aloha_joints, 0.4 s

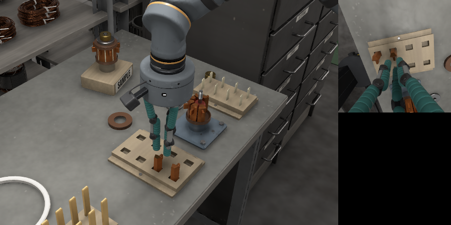R joints -47 27 45 85 -16 58 71, 566 266 70, 0 0 -100, 91 42 0, 16. Torso joints 736. Camera 247 849 689, 37 -69 -62, -86 -50 4
[-0.828, 0.468, 0.788, 1.490, -0.272, 1.011, 1.233, 0.12, 0.736]

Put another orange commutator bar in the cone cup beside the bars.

[-0.832, 0.474, 0.809, 1.498, -0.260, 0.976, 1.240, 0.12, 0.736]
